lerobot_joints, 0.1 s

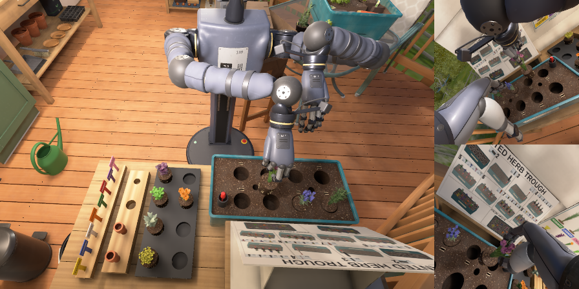R joints 107 -4 -86 55 69 -86 63, 652 78 1146, -1 0 -100, 100 -8 -1, 25, tips 15 25 124, 25 64 126, 6 67 125, -10 43 56, -22 42 51. L joints 111 48 -75 116 82 -98 66, 485 170 1191, 0 0 -100, -100 0 0, 96, tips 15 12 123, 21 -106 124, 4 -106 125, -13 -107 122, -28 -104 102. Torso joints 679. Base. Camera 949 -127 1699, -57 6 -82, 5 100 4
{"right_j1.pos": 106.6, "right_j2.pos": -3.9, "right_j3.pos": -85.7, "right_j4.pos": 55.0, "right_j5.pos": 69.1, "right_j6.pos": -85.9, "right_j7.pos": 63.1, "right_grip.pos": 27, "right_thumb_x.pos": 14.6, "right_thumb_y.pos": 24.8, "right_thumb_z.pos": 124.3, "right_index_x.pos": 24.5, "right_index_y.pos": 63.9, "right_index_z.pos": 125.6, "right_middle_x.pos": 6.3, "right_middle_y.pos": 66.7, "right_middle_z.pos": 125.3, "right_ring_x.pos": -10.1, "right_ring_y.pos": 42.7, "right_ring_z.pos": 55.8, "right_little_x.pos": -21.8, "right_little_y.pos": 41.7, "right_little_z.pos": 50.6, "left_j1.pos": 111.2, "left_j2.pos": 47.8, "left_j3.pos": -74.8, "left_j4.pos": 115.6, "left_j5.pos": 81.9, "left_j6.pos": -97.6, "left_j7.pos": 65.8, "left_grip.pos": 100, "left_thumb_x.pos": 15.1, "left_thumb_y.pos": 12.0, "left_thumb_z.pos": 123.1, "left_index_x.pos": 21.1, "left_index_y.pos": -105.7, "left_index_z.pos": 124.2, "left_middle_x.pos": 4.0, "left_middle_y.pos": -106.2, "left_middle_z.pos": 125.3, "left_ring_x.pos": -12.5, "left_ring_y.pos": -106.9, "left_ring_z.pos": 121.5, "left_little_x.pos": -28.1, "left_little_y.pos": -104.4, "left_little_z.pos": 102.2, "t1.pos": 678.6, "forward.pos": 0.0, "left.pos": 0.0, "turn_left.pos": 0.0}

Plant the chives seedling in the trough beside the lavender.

{"right_j1.pos": 104.0, "right_j2.pos": -9.1, "right_j3.pos": -86.6, "right_j4.pos": 47.9, "right_j5.pos": 67.0, "right_j6.pos": -82.6, "right_j7.pos": 62.2, "right_grip.pos": 11, "right_thumb_x.pos": 16.8, "right_thumb_y.pos": 45.6, "right_thumb_z.pos": 118.3, "right_index_x.pos": 22.7, "right_index_y.pos": 53.5, "right_index_z.pos": 122.6, "right_middle_x.pos": 6.4, "right_middle_y.pos": 56.9, "right_middle_z.pos": 122.1, "right_ring_x.pos": -10.1, "right_ring_y.pos": 42.6, "right_ring_z.pos": 55.8, "right_little_x.pos": -21.4, "right_little_y.pos": 41.7, "right_little_z.pos": 50.6, "left_j1.pos": 111.2, "left_j2.pos": 47.7, "left_j3.pos": -74.8, "left_j4.pos": 115.6, "left_j5.pos": 82.0, "left_j6.pos": -97.6, "left_j7.pos": 65.9, "left_grip.pos": 100, "left_thumb_x.pos": 15.1, "left_thumb_y.pos": 12.0, "left_thumb_z.pos": 123.1, "left_index_x.pos": 21.1, "left_index_y.pos": -105.7, "left_index_z.pos": 124.2, "left_middle_x.pos": 4.0, "left_middle_y.pos": -106.2, "left_middle_z.pos": 125.3, "left_ring_x.pos": -12.5, "left_ring_y.pos": -106.9, "left_ring_z.pos": 121.5, "left_little_x.pos": -28.1, "left_little_y.pos": -104.4, "left_little_z.pos": 102.2, "t1.pos": 678.6, "forward.pos": 0.0, "left.pos": 0.0, "turn_left.pos": 0.0}
